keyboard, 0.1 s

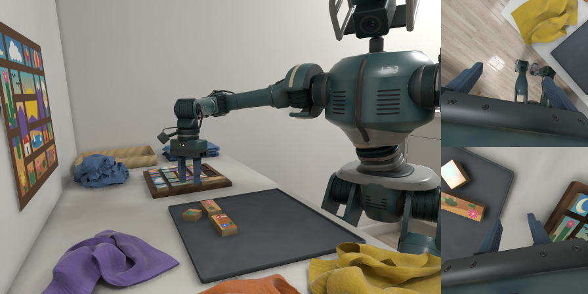R -107 266 934, -4 100 -4, -80 0 61, 47. L 413 42 500, 0 100 0, -74 0 67, 110. Base. Camera 338, -1 18 98, 100 6 0

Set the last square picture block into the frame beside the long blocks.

R> d2 f1 s23 i1 q2
